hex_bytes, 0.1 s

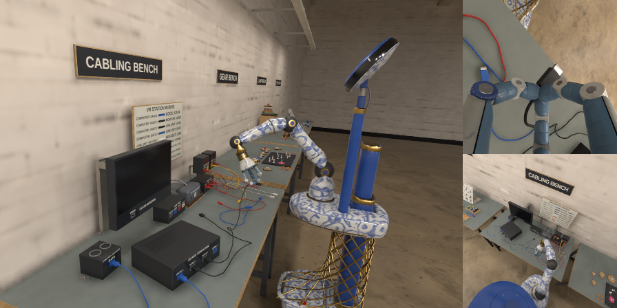R 164 530 1469, 48 84 -25, -5 -26 -96, 0, tips 0 -8 134, 5 3 131, -7 7 134. Base. Camera 702, 1 24 97, 100 -6 0

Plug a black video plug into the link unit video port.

7E280E7E37917C38CED27800800800800800800800800800800800800
